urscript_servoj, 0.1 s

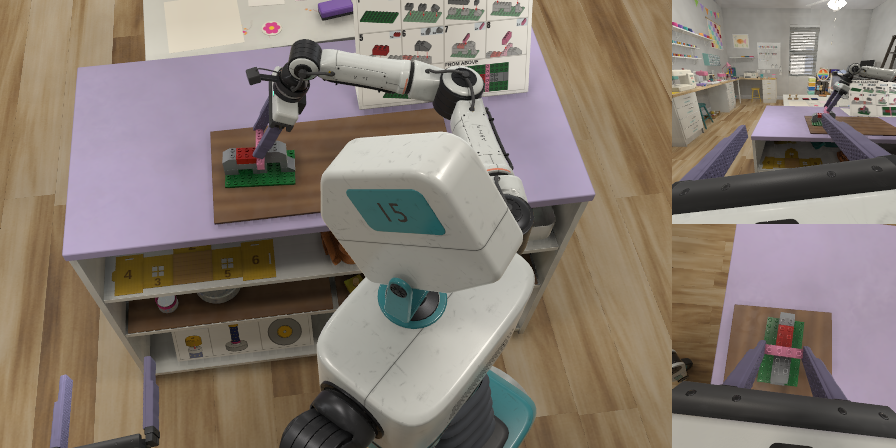R joints 87 45 -79 79 -89 73 -10, 621 -226 918, 31 29 -90, 68 -73 0, 62. L joints -12 36 56 123 -67 76 -29, 394 355 1065, 74 -67 -9, -65 -74 16, 128. Torso joints 293. Base. Camera -165 439 2182, 35 -40 -85, -77 -64 -1
servoj([1.5215, 0.7903, -1.3835, 1.3808, -1.5592, 1.2796, -0.1679]) # right
rq_move(131) # right
servoj([-0.2099, 0.6291, 0.9816, 2.1463, -1.1741, 1.3346, -0.5098]) # left
rq_move(0) # left
set_torso([0.293])
set_base([0.000, 0.000, 0.0000])

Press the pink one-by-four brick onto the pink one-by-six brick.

servoj([1.5024, 0.7850, -1.3911, 1.3726, -1.5657, 1.2649, -0.1735]) # right
rq_move(150) # right
servoj([-0.2082, 0.6321, 0.9766, 2.1446, -1.1769, 1.3319, -0.5085]) # left
set_base([0.000, 0.000, 0.0005])
